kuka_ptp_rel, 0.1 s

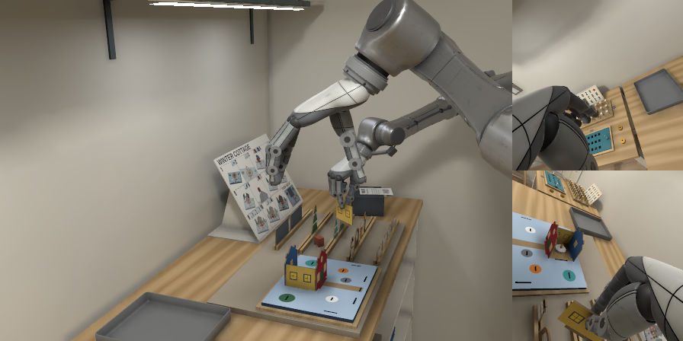R joints 6 79 -28 115 72 -35 -2, 528 -440 958, 4 3 -100, 83 56 5, 0, tips 17 43 134, 18 58 136, 7 48 72, -11 45 64. L joints 57 66 -35 133 61 -96 68, 589 250 1249, 0 0 -100, -100 0 0, 104, tips 9 10 133, 25 -112 135, 6 -113 135, -11 -113 131. Torso joints 850. Base. Camera 574 996 1465, 14 -95 -27, -99 -13 -3

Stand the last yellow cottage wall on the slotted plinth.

R: PTP_REL {A1 3.68, A2 -2.11, A3 -1.92, A4 -1.77, A5 3.66, A6 -2.18, A7 -5.41}
R: GRIP(0.5)
